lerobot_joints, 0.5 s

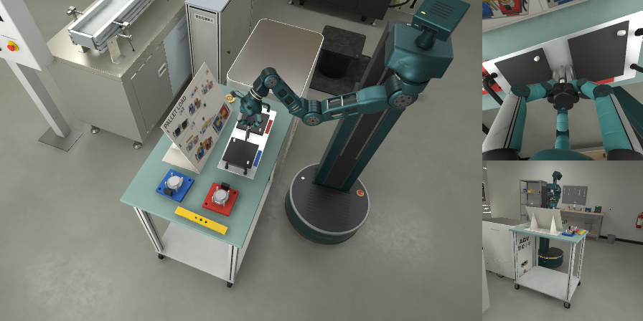R joints 80 53 84 20 -101 158, 211 -547 1031, 0 0 -100, -67 74 0, 17, tips 0 -17 151, 14 8 150, -14 8 151. Torso joints 636. Base. Camera 1126 -386 2128, -54 -11 -83, -27 96 5
{"j1.pos": 80.3, "j2.pos": 53.4, "j3.pos": 83.9, "j4.pos": 20.3, "j5.pos": -101.1, "j6.pos": 158.2, "grip.pos": 11, "thumb_x.pos": 0.0, "thumb_y.pos": -17.0, "thumb_z.pos": 150.8, "index_x.pos": 14.1, "index_y.pos": 8.2, "index_z.pos": 150.1, "middle_x.pos": -14.4, "middle_y.pos": 8.3, "middle_z.pos": 150.6, "t1.pos": 635.7, "forward.pos": 0.0, "left.pos": 0.0, "turn_left.pos": 0.0}

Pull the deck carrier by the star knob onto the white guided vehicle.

{"j1.pos": 80.4, "j2.pos": 54.0, "j3.pos": 85.4, "j4.pos": 20.5, "j5.pos": -102.8, "j6.pos": 159.0, "grip.pos": 1, "thumb_x.pos": 0.0, "thumb_y.pos": 4.8, "thumb_z.pos": 138.7, "index_x.pos": -9.9, "index_y.pos": -5.8, "index_z.pos": 133.0, "middle_x.pos": 10.6, "middle_y.pos": -5.7, "middle_z.pos": 133.1, "t1.pos": 636.5, "forward.pos": 0.0, "left.pos": 0.0, "turn_left.pos": 0.0}
